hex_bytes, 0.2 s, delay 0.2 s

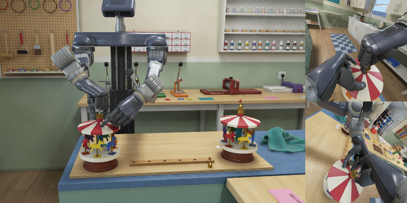R -196 258 973, 3 100 0, 98 -3 -21, 2, tips 3 34 124, 28 58 126, 7 44 70, -10 40 62, -21 41 56. L -167 284 971, -75 66 5, 7 0 100, 43, tips 20 -7 125, 18 -86 126, 6 -44 70, -10 -41 62, -21 -40 56. Base. Camera 470, 0 21 98, 100 -1 0

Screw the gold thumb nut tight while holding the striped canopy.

800800800800800800FFF8218047F37E580780180080080080080080080080080080080080080080080096B800800800800800800800800800800800800800800800800800800
